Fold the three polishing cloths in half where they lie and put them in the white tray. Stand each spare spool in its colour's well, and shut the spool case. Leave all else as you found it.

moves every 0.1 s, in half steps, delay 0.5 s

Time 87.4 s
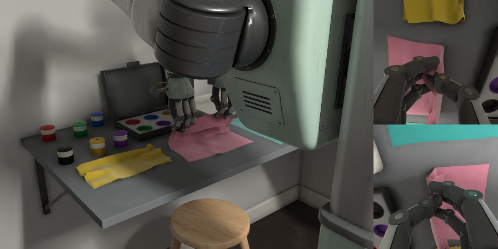C520 R527602545500600500560500420000t500501641i523499642m500516648r477500643e593495542 L493601519500600500440500580000t500496641i523496642m500480647r477491644e461497459

R502518493 L502518496
R503520492 L500520494e504506504
R506522492r500496499 L502520493500500500500
R509520489 L504520493
R510520485499500499500i500499500 L504522490
R512520483m500479492e504520504 L506520489
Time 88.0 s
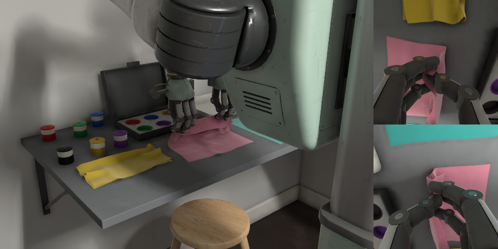C520 R528603544500600500560500420000t500501641i523499642m500516648r477500643e593495543 L493603519500600500440500580000t500496641i523496642m500480647r477491644e461497459

R510520482e504522504 L507520487499500499500
R512518483t500514492e507522504 L507518487
R512516483 L507516487
R510512485 L507514487
R509512486r500496498 L507514487
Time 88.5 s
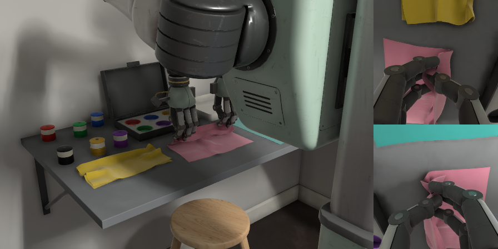C520 R530609541501600499560499420000t500500641i523498642m500516648r477499643e593498543 L494608517500600500440501580000t500496641i523496642m500480647r477491644e462500460

R507510487 L506512489
L502506493
R502502496
Ri500499500
hold
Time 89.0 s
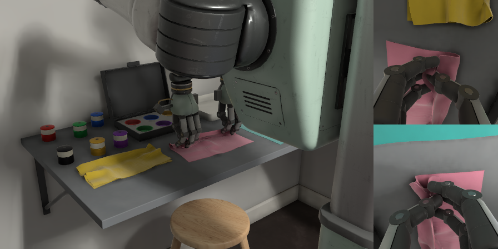C520 R532613538501600499560499420000t500501641i523498642m500517648r477499643e595503544 L496612515501600499440501580000t500496641i523496642m500480647r477491644e461503461

R499500499499500499500t500513492i500501500m500479492r500497498 Lt500486491m500519494r500503499
R500504500497500497500t500500498i500511503m500490496r500508502 L500504497497500497500t500500498i500490502m500509497r500494501
R501506499497500497500t500475505i500526506m500512499r500530505 L499506499496500496500t500523505i500475505m500490500r500479504
R501506499t500454504i500539505m500520499r500544503 L499508499t500543505i500468504m500477499r500472503
R500506497m500529500 L500506497t500547504i500468502m500475500r500470502
R500506497t500467500i500520500m500520499r500522499 Lm500482499r500480500
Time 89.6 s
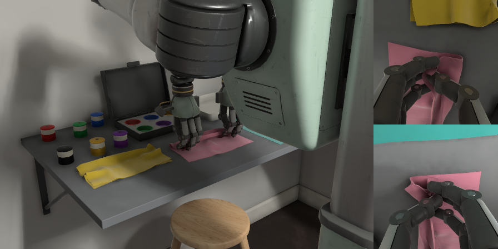C520 R533614536501600499560499420000t500501641i523498642m500517648r477499643e596504545 L496614514501600499440501580000t500496641i523496642m500480647r477491644e461503461

Rt500476498i500514499m500512499 L499506499501500501500t500528498i500488499m500492499
Rt500482498 Lt500521497
R499504499t500486498 L499506499t500517497
R500504494 L499506496t500513498
R502502493501500501500t500495499 L502504493t500508499
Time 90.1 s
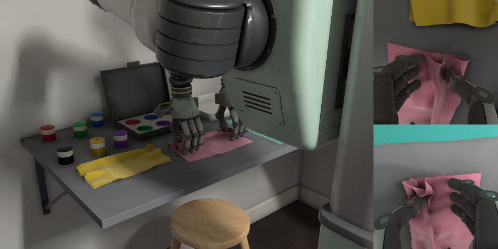C520 R534615537502600497560496420046t500470646i523531648m500534648r477536647e595504545 L496615514503600497440504580045t500525646i523466647m500463647r477465647e461504461

R503502492t500498500 L503502492
R504502493t500500501 L503502492501500501500t500502500
R504500493t500503501 L503502492t500499501
R504500493t500505501 L503502492t500496501i500501500m500501500
R504502490t500510501i500498500m500498500r500498500 L506502492t500490502i500503500m500503500r500502500
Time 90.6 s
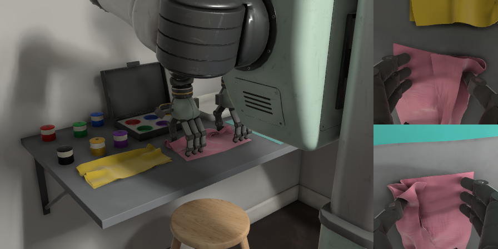C520 R534615537502600497560496420080t500447644i523545647m500545647r477545647e595505545 L496615514502600497440503580079t500552644i523454646m500455646r477455647e461505461

R504502490501500501500t500513501i500496500m500496500r500496500 L506502492t500486501i500504500m500504500r500504499
R506502492t500505501i500501500m500501500r500501500 L504502490i500504500r500503500
R506502492t500503501i500499500m500499500r500499500 L504502490500500500500t500491500
R506502492t500505500i500498500m500497500r500497500 L506504492t500500501i500497500m500496500r500496500
R504502493501500499500t500505500m500497500r500497500 L506504492500500500500m500496500r500496500
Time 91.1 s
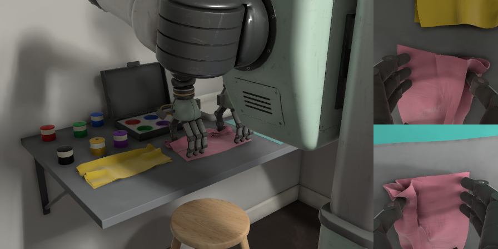C520 R535615535501600498560497420082t500445644i523545647m500545647r477545647e596505545 L497615512501600498440502580083t500555644i523455646m500455646r477455647e461505461

R503502492t500504500m500499500 L504502490
R503502492500500500500m500499500r500499500 L504502490501500499500t500501500i500498500
R503502492i500499500r500499500 L504504493
R504502490 L504502493500500500500
R506502492 L506502492t500499500
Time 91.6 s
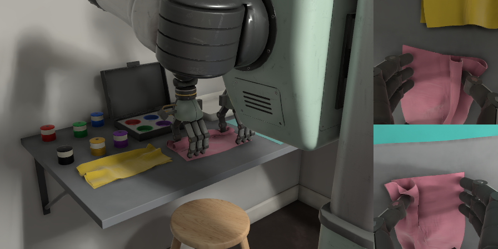C520 R536615534500600499560499420075t500451645i523543647m500544647r477543647e598505545 L498615511501600499440501580069t500545645i523459646m500458646r477458647e460504460

R504502493 L507502490t500498500
R504502493t500498500i500505500m500505500r500505500 L506502492
R504502493 L503502492
R503502494 Lt500497500
Rt500499500
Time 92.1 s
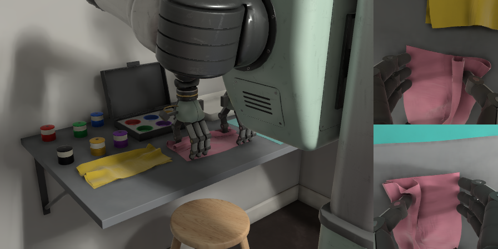C520 R537615532500600499560499420069t500454645i523541647m500541647r477540647e598505545 L499615509500600500440501580076t500549645i523455646m500455646r477455647e460504460

hold
Rr500501500
R500500497t500502500i500499500m500499500r500498500 L500500497i500502500m500502500r500502500
R499490499t500506500i500495500m500495500r500495500 L500490497t500495500i500506500m500506500r500505500
R497478500501500501500t500509500i500492500m500492500r500491500 L500480500501500501500t500492500i500509500m500509500r500509500
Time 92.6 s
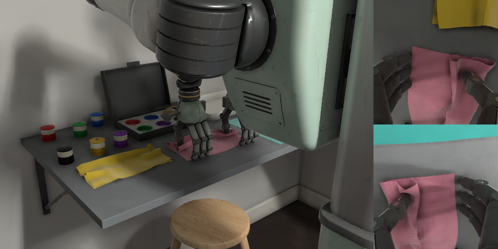C520 R538616531500600499560499420075t500453645i523545647m500545647r477544647e599505545 L501615508500600500440501580076t500549645i523455646m500455646r477455647e460504460

R496472501t500511500i500489500m500489500r500489500 L494474506t500489500i500511500m500511500r500511500
R493474504t500512500i500489500m500488500r500489500 L491474511t500488500i500511500m500511500r500511500
R488480511t500512500i500488500m500488500r500489500 L484480521t500488500i500511500m500511500r500511500
R481486518t500505500i500495500m500495500r500495500e483484497 L478486529t500495500i500505500m500505500r500505500e510488502
R477492522t500505500i500495500m500495500r500496500 L472494537t500495500i500504500m500504500r500505500e514492506
R475498523t500503499i500498499m500498499 L471500539i500501500m500501500r500502500
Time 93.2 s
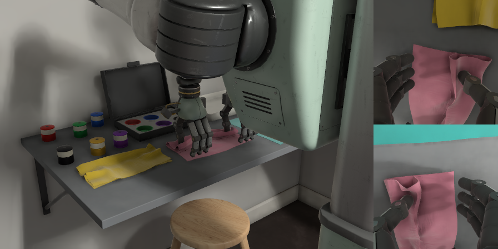C520 R538613531500600499560500420068t500456645i523542647m500542647r477541647e600504545 L501613508500600500440500580067t500544645i523460646m500460646r477459647e460503459

R478504523t500509498i500495499m500495499r500495499 L472504537t500491498i500504499m500505499r500505499
R480508522t500502500i500499500m500499500r500499500 L475508535t500498500i500501500m500501500r500501500
R481510521t500504500i500497500m500497500r500497500 L478512529t500494499i500503500m500503500r500503500
R484514518t500499501i500501500m500501500r500501500 L484516524t500501501i500499501m500499501r500499501
R488518514m500501500 L488518514r500499500
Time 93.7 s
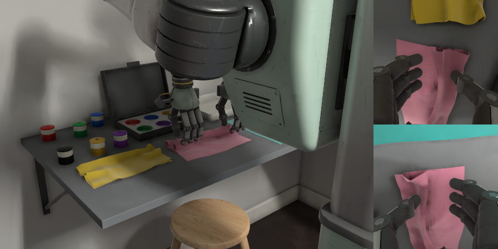C520 R533608536500600500560500420042t500469645i523528647m500528647r477528647e598500544 L495608516500600500440500580041t500531645i523472646m500472646r477472647e461499460

R494520508i500501500 L491520508i500499500m500499500
R496520501t500499500 L496520504
R499518499 L499518499t500501500
R500514497 L500512494
R502508496 L502510493
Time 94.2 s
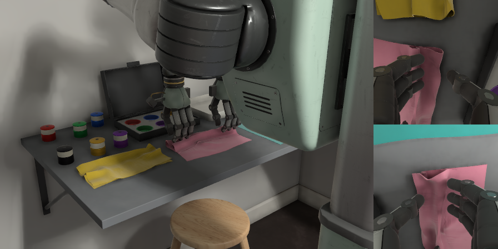C520 R528611542500600499560500420035t500473645i523526646m500525646r477525646e593502544 L489611525500600500440500580034t500526645i523474647m500474647r477475647e465503463

R503504494 L506506489
R503502494 L510504485
R503502492 L512504480i500498501
R504502490 L515504478i500497501
R506502489 L518504475m500498501r500498501
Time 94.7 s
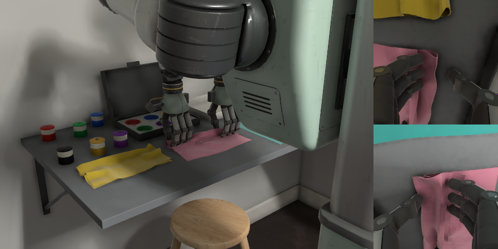C520 R528615543500600500560500420037t500472645i523526646m500526646r477526646e591505544 L488615526500600500440500580036t500528645i523474646m500474647r477474646e466506464

R507502490i500502501 L519504474i500496502
R506502492 L516504474i500495502
R504502493i500503501m500501501 L515504475
R504502493r500501501 L513504479i500495501m500498500
R504502493 L510506485i500494501
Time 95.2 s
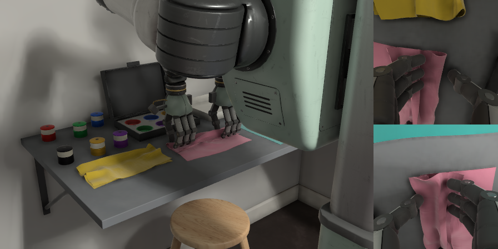C520 R528615542500600500560500420037t500472645i523525646m500526646r477526646e592505544 L491615522500600500440500580036t500528645i523476646m500475646r477475646e465506463

Ri500504501 L506506489
Lr500498500
Li500494502
Ri500503501r500501500 Lm500498501
R500502497 Li500494502
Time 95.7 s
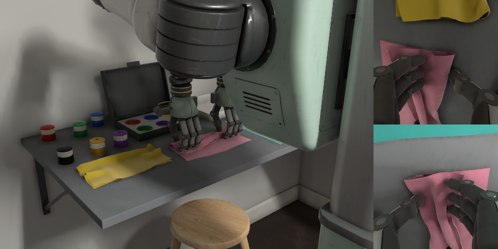C520 R530615540500600500560500420036t500472645i523525646m500526647r477526646e593505545 L495615517500600500440500580036t500528645i523475646m500474647r477474647e463505462

R500494497 Li500493502
R500484497m500502500 Lr500498501
R496476501i500501500m500501500 Lm500498500
R491476508i500498499m500500499
R484478518 Li500493501r500499500
R480486525m500499500 Lm500499500
R477496528 Li500493501
